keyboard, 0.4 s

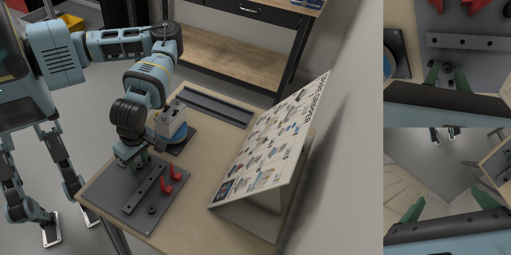R -496 368 273, 0 100 0, 88 0 47, 110. L -139 679 471, 0 100 0, -63 0 -77, 36. Base. Camera 1554, 2 74 68, 100 -3 0

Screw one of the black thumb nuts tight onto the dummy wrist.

L> x22
